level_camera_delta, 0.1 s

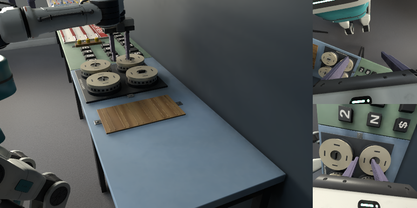R -167 424 1142, 0 100 0, 92 0 39, 50. L -524 198 1094, 0 100 0, -81 0 59, 128. Base. Camera 483, -1 51 86, 100 2 0

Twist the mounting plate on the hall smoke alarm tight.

R516492506500500500500 L500500500
